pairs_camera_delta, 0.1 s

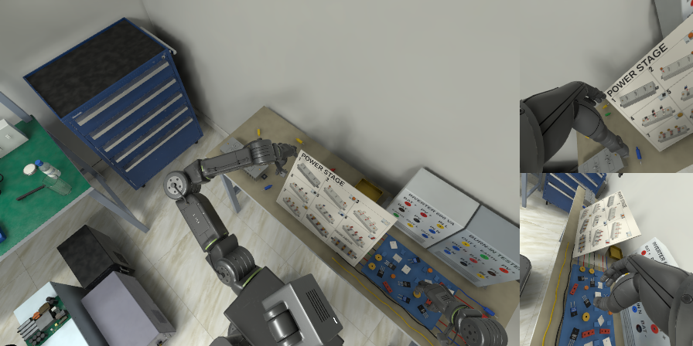R 503 387 880, 6 47 88, -29 -84 46, 27, tips 13 20 105, 20 59 105, 5 59 105, -8 34 56, -18 33 50. L 96 -34 1031, 6 47 88, -69 66 -30, 81, tips 13 10 103, 18 -89 104, 3 -90 105, -11 -90 102, -24 -88 86. Base. Camera 1211, -7 -47 -88

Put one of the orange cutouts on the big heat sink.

R: position x=+1 y=-1 z=+16 rotation rx=-0.3 ry=-1.8 rz=-3.3 grip=+1 thumb thumb_x=+0 thumb_y=+0 thumb_z=+0 index index_x=+0 index_y=+0 index_z=+0 middle middle_x=+0 middle_y=+0 middle_z=+0 little little_x=-1 little_y=+0 little_z=+0 | L: position x=+0 y=+0 z=+0 | base forward=+0 left=+0 turn_left=+0.0
